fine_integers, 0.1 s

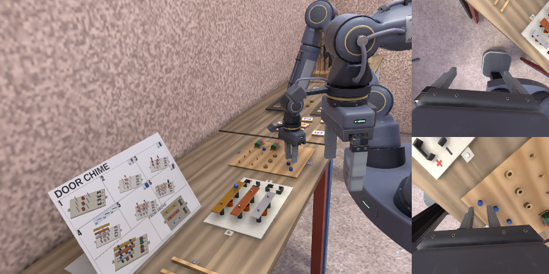R 292 -342 56, 0 0 -100, 43 -90 0, 29. L 350 302 359, 0 0 -100, 0 -100 0, 110. Base. Camera 561 829 651, 5 -92 -38, -100 -1 -9
29184,-34179,5633,-30644,-6853,-59,2900,35009,30242,35881,-31413,-2,28,11000,0,0,0

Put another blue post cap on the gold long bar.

29216,-34125,5425,-30659,-6850,-23,2900,34983,30247,35871,-31410,-2,35,11000,15,-11,0
